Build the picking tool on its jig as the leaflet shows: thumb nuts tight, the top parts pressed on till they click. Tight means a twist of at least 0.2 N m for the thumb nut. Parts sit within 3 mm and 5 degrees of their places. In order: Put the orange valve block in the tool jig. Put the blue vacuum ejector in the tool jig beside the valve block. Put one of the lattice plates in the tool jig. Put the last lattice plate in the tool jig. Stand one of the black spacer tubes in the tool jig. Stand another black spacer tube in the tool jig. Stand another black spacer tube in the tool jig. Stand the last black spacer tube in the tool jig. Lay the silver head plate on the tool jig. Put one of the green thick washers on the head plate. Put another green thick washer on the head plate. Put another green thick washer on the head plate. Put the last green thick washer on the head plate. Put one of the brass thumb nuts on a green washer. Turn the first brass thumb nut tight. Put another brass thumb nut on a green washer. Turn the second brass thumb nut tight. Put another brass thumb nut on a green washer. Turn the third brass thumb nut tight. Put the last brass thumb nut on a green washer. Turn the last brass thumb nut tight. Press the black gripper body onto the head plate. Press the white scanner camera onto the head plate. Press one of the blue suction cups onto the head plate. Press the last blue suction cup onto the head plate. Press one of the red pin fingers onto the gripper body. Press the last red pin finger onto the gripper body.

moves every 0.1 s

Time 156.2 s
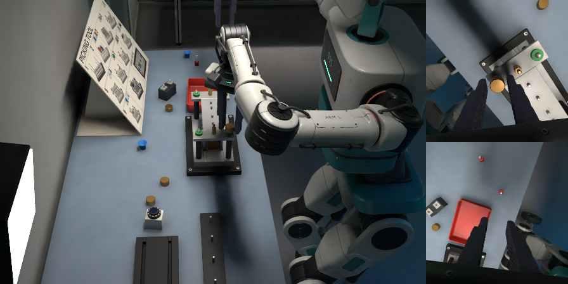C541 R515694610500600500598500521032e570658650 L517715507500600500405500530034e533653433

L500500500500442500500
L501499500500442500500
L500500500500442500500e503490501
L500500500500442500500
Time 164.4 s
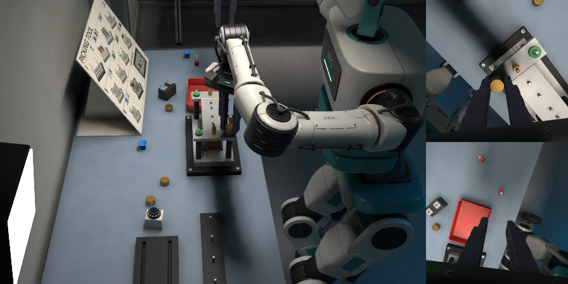C541 R514694610500600500598500521032e570658650 L517715507500600500418500557023e533655434

L501500500500558500500
L501500500500558500500
L501500500500558500500e499506499
L501500500500558500500
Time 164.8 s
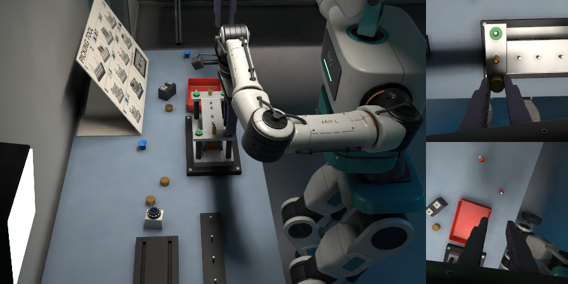C541 R514694610500600500598500521032e570658650 L517715507500600500481500598023e532658434

L501500500500558500500
L501500499500558500500e499507499
L501500499500558500500
L501500499500554500510
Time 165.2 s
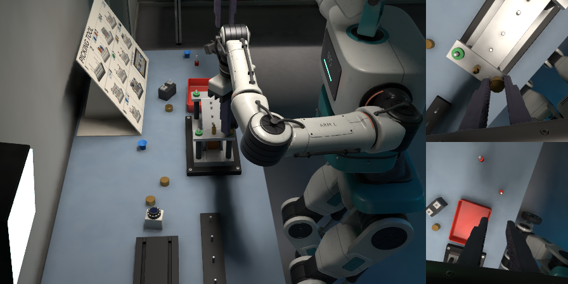C541 R514694610500600500598500521032e570658650 L517715507500600500573500568023e531661434

L501500499500534500500
hold
hold
hold
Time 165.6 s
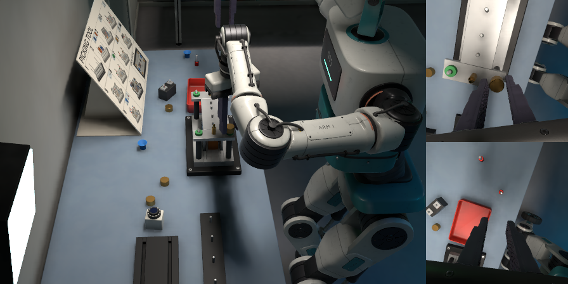C541 R514694610500600500598500521032e570658650 L518715507500600500590500543033e531663434

hold
L499500501500496500500
L499500500500475500500e501494500
L500500500500453500500
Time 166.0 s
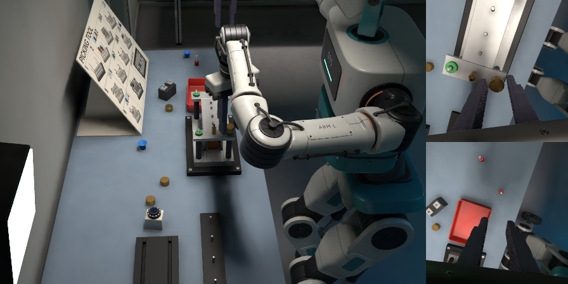C541 R514694610500600500598500521032e570658650 L517715507500600500581500558033e531662434

L500500500500444500500
L500500500500442500500e502491499
L500500500500442500500
L500500500500442500500
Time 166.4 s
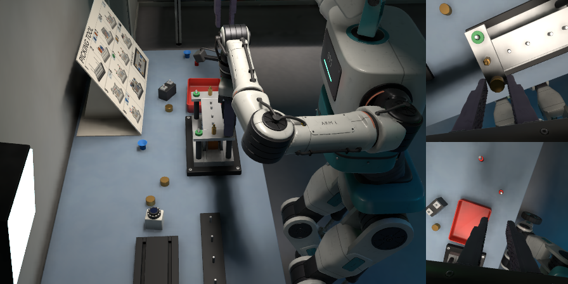C541 R514694610500600500598500521032e570658650 L517715507500600500518500598033e532658434

L500500500500442500500e502492499
L500500500500442500500
L501500500500442500500
L500500500500442500500e503490498
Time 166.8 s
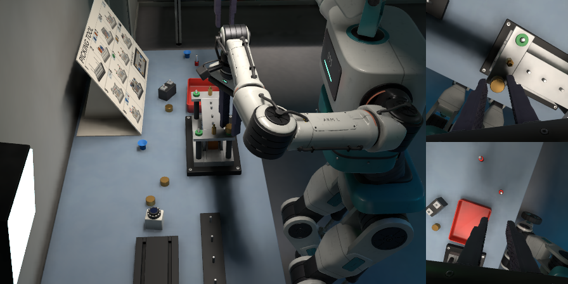C541 R514694610500600500598500521032e570658650 L518715507500600500427500568033e533655433

L500500500500442500500
L500499500500442500500
L500500500500442500500e503490500
L500500500500442500500
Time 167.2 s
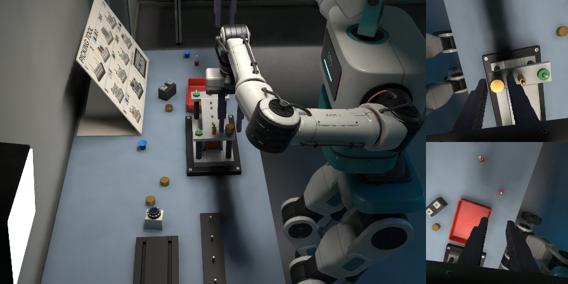C541 R514694610500600500598500521032e570658650 L518715507500600500400500496033e534651433

L500500501500442500500
L500500500500446500466e503490501
L500500500500467500500
L500499500500489500500
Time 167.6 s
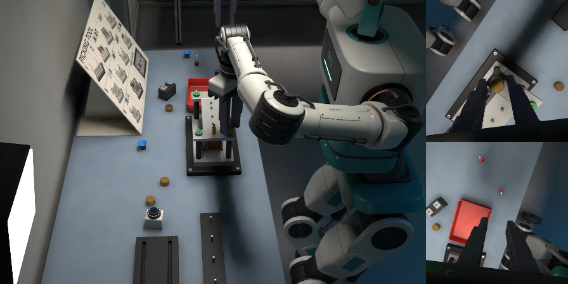C541 R514694610500600500598500521032e570658650 L518715507500600500436499423033e535647434

L500500500
L500500500
hold
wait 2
L500500500500524500500
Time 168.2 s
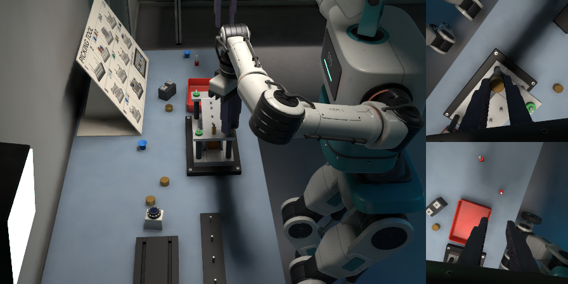C541 R514694610500600500598500521032e570658650 L518715507500600500437500422024e535647434

L500501500500548500500
L500501500500555500500e498508498
L500501500500556500500
L500501500500556500500
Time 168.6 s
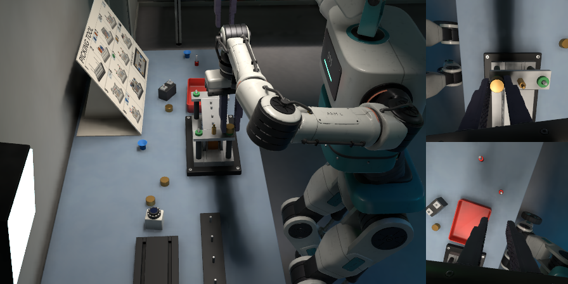C541 R514694610500600500598500521032e570658650 L517715507500600500400500490024e534651433

L500501500500556500500e497510501
L500501500500556500500
L501501500500556500500e498507500
L501500500500556500500
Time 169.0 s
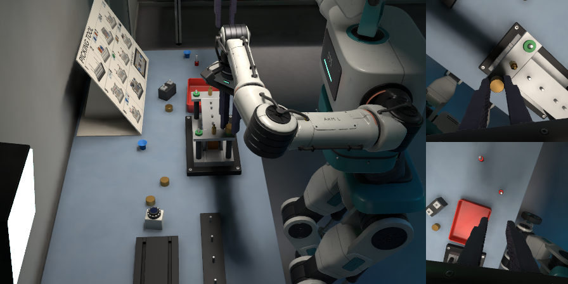C541 R514694610500600500598500521032e570658650 L517715507500600500421500561024e533655433

L501500500500556500500
L501500500499556500500e498507501
L501500500499556500500
L501500500500556499500
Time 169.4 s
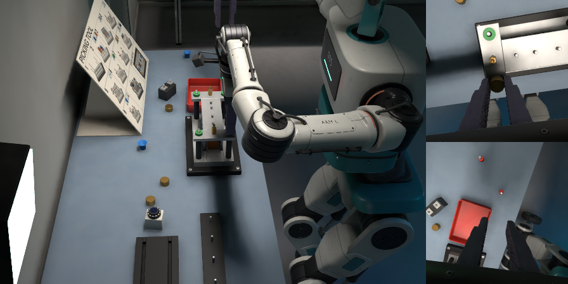C541 R514694610500600500598500521032e570658650 L517715507499600500505500600024e532659434

L500500499500557499500e499506500
L500500500500557500500
L500500500500553500500
L500500500500533500500
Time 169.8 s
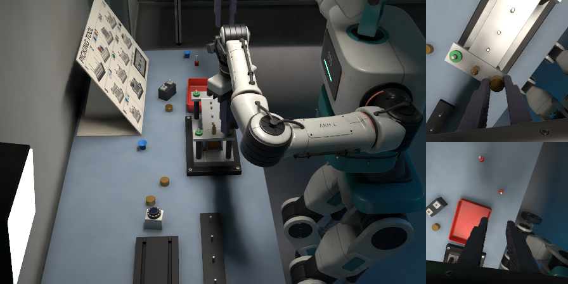C541 R514694610500600500598500521032e570658650 L518715507500600500577500564024e531662434

L500500500500513500500
hold
hold
L500500500500500500510
hold
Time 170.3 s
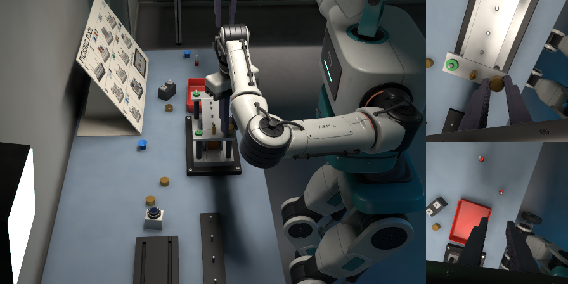C541 R514694610500600500598500521032e570658650 L518715507500600500584500555024e531662434

hold
hold
L500498500
L500487500
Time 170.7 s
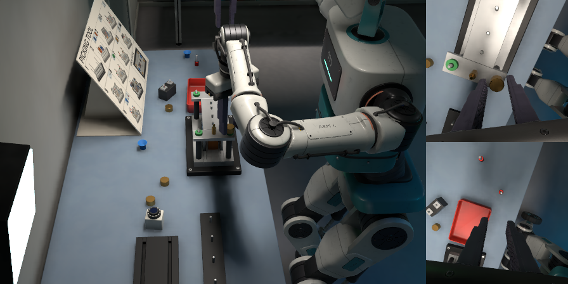C541 R514694610500600500598500521032e570658650 L518715507500600500584500555034e531662434

L500474500e502484502
L500472500
L500476500
L500487500
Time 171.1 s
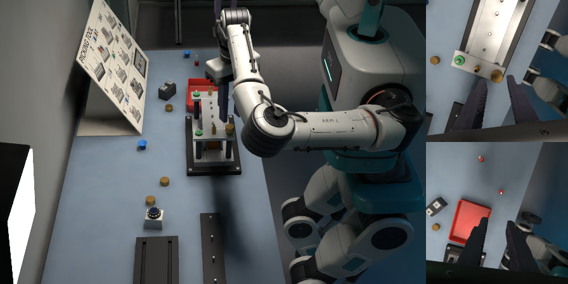C541 R514694610500600500598500521032e570658650 L518704507500600500584500555034e532656436

L500496500
hold
hold
B501500499
B510500492
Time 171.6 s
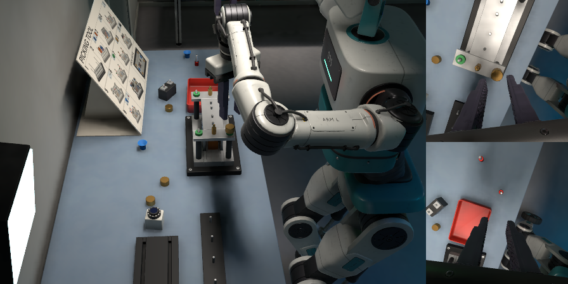C541 R514694610500600500598500521032e570658650 L517702507500600500584500555034e532655436

B524500481
B534499473
R498502501 B534499473
R501500501 L500500501 B524499481
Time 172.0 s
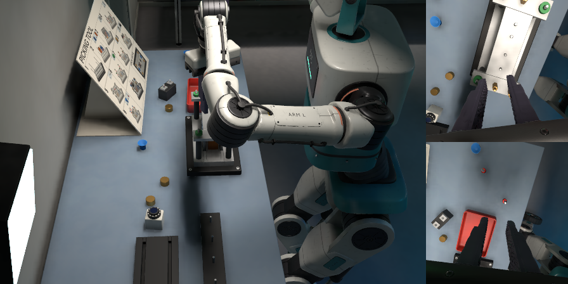C541 R508695618500600500599500514032e567658654 L503703514500600500587500549034e513655442

R502498500
hold
L502499499
hold
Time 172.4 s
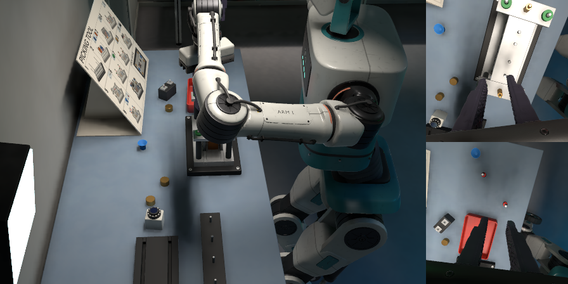C541 R508694619500600500599500512032e566658654 L502702515500600500588500548034e510655444

R499501500
hold
hold
L493503491500488500514e505491490
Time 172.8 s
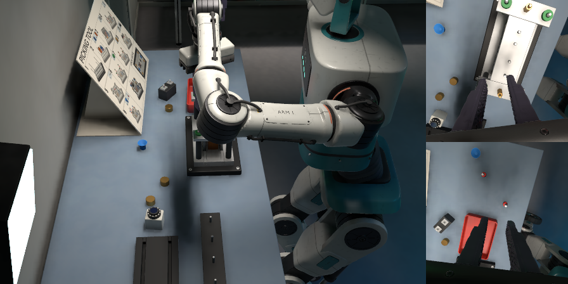C541 R508694619500600500599500512032e566658654 L502703515500600500588500548034e510655444

L485507483500476500500e508490481
L482509477501469500500e507498480
L480510475500466500500e506504480
L479511475500465500500e506505481
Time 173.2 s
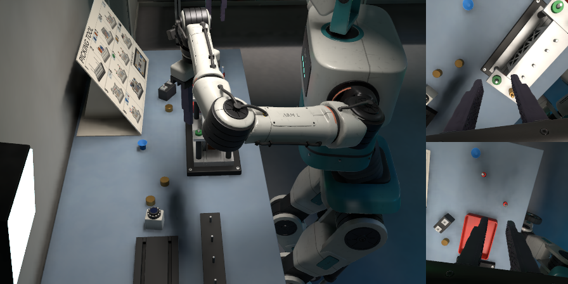C541 R507694619500600500599500512032e566658654 L494706506500600500559500581048e513654435

L480512475500465500500e507505481
L480513474500465501500e507505482
L479513475500467501500e506507484
L477516472500476500500e506508485
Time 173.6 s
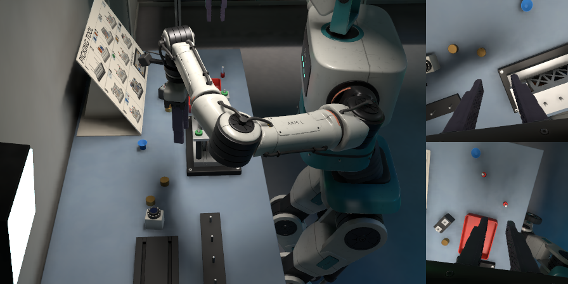C541 R507694619500600500599500512032e566658654 L485712495500600500509500600048e516656427

L475520469499486500500
L473524467499494500500
L473528467
L475533469500500501500
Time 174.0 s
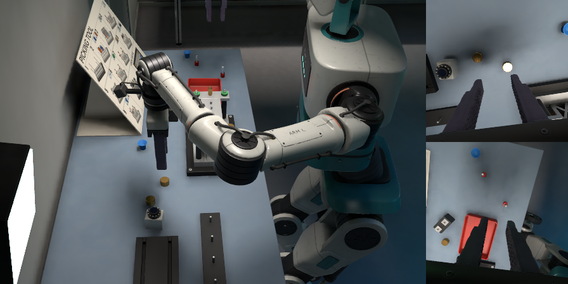C541 R507694619500600500599500512032e566658654 L473723480501600500496500600048e518662421

L478536474
L486534482
L493528491
L497516496
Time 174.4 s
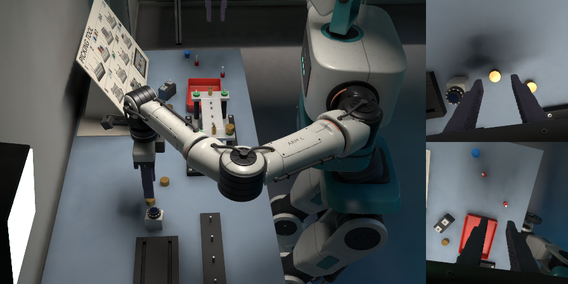C541 R507694619500600500599500512032e566658654 L467737472500600500496500600048e519670419

hold
hold
hold
hold
hold
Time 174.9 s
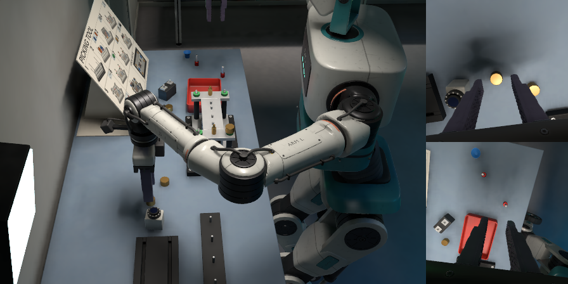C541 R507694619500600500599500512032e566658654 L467738472500600500496500600048e520670418

L500509500
L500518499
L500520499
L500516500
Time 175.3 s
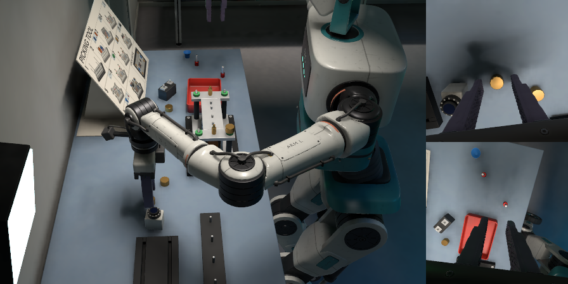C541 R507694619500600500599500512032e566658654 L466743472500600500496500600048e520673418

L500509500
L500503500500500500500
hold
L500500500500500500460
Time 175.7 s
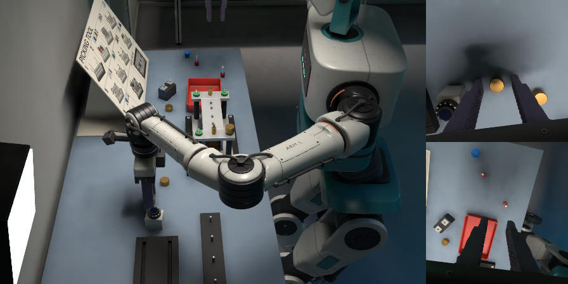C541 R507694619500600500599500512032e566658654 L467747472500600500496500600048e520674418

L500500500500500500460
L500500500500500500460
hold
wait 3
L500499500500500500473
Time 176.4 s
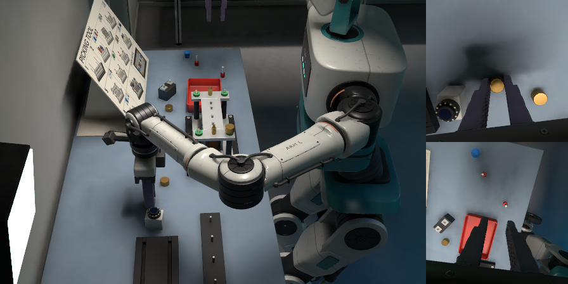C541 R507694619500600500599500512032e566658654 L467747472500600500496500600024e520674418

hold
hold
L500500500
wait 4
L502486502500492500500
L505471506500483500500
L511465513500475500500
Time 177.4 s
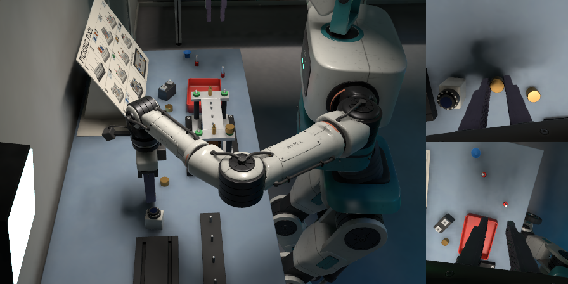C541 R507694619500600500599500512032e566658654 L468741473500600500483500599024e520672418

L517466519500470499500e498484504
L520467522500467499500e497483506
L522469524500467499500e497484507
L523472526500467500500e495484511
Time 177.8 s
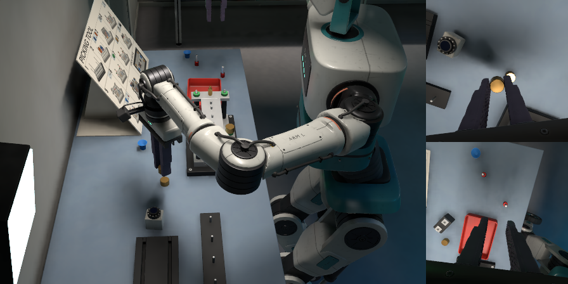C541 R507694619500600500599500512032e566658654 L476726482500600500439500579024e519665420

L523473527500467500500e495484512
L524474527500467499500e495484513
L525476527500467499500
L525477528500467499500
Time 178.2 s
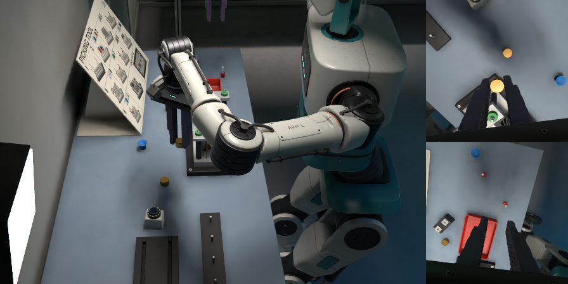C541 R507694619500600500599500512032e566658654 L485716493500600500411500545024e517657426

L524479528500467500500
L521486524500473500500
L517493518501480499500
L509498510501489499500
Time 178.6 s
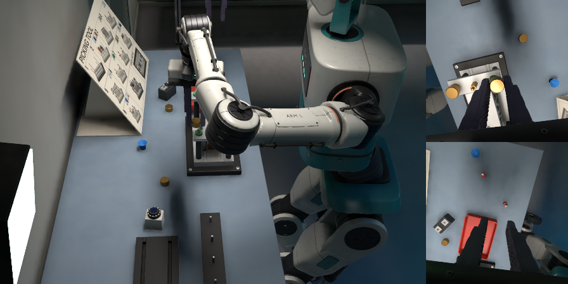C541 R507694619500600500599500512032e566658654 L496708505500600500400500499024e515652433

hold
hold
hold
L500507499e501499499
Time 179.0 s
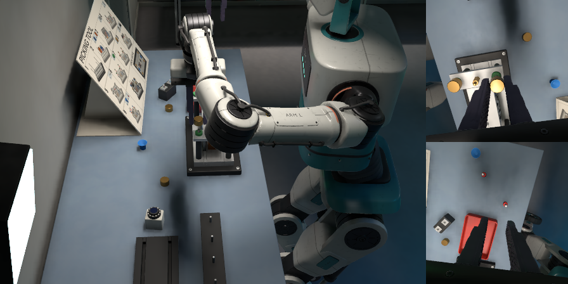C541 R507694619500600500599500512032e566658654 L497708506500600500400500496024e514652433

L500514499
L500514500
L500512500
hold
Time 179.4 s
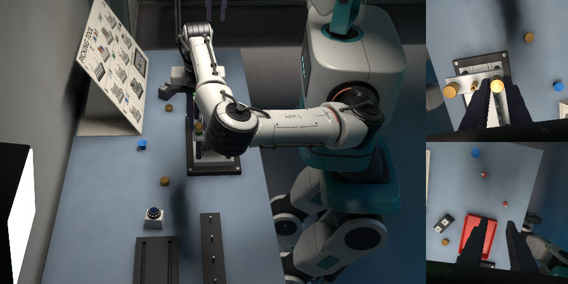C541 R507694619500600500599500512032e566658654 L497714505501600500400501496024e514654433

L500502500
hold
hold
L499502500500521500500
L499502500500543500500
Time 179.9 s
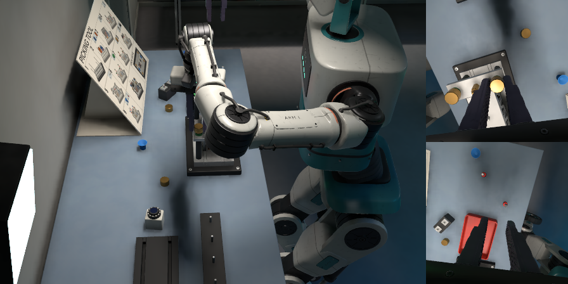C541 R508694619500600500599500512032e566658654 L497714505501600500402501518024e514655433

L500502500500550500500e498506501
L500502500500551500500
L500502500500552500500
L500502500500551500500e499506499
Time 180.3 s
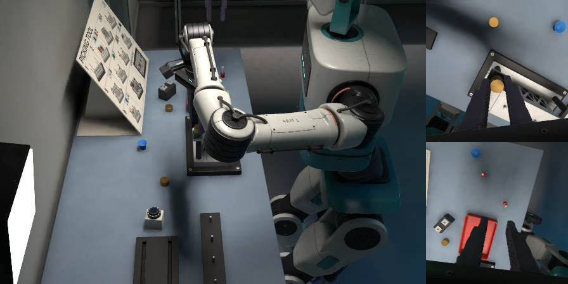C541 R507694619500600500599500512032e566658654 L497714505500600500435500576024e513658433

L500502500500551500500
L500502500500551500500
L500502500501551500500
L500502500500551500500e499505500
